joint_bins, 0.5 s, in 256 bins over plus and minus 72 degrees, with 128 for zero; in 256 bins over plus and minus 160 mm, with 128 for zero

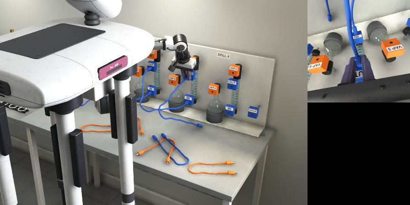R joints -48 99 84 104 -79 -80 -57, 821 -41 247, 43 0 -90, 1 100 1, 14. Torso joints 678. Base. Camera -819 -816 999, 77 46 -44, 51 -86 1

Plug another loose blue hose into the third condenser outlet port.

128 126 126 125 127 130 130 0 128 128 128 128
